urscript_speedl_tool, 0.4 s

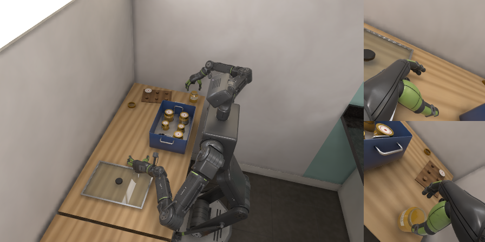R 197 1222 1692, 0 100 -1, -100 0 -8, 75, tips 15 2 124, 24 92 126, 6 92 125, -10 40 66, -21 39 60. L -142 1292 1057, -14 44 89, 99 -1 16, 90, tips 15 6 124, 23 -99 125, 6 -99 125, -10 -40 66, -21 -39 60. Base. Camera 1348, 6 68 73, 100 -9 0

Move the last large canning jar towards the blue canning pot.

speedl(in_tool([-0.033, -0.024, 0.009, -0.01, 0.00, 0.06]), a=5) # right
rq_move(56) # right
set_thumb([0.000, 0.000, 0.000]) # right
set_index([0.000, 0.000, 0.000]) # right
set_middle([0.000, 0.000, 0.000]) # right
set_ring([0.000, 0.000, 0.000]) # right
set_little([0.000, 0.000, 0.000]) # right
speedl(in_tool([0.000, 0.000, 0.000, 0.00, 0.00, 0.00]), a=5) # left
rq_move(16) # left
set_thumb([0.000, 0.000, 0.000]) # left
set_index([0.000, 0.000, 0.000]) # left
set_middle([0.000, 0.000, 0.000]) # left
set_ring([0.000, 0.000, 0.000]) # left
set_little([0.000, 0.000, 0.000]) # left
set_base([0.000, 0.000, 0.000])
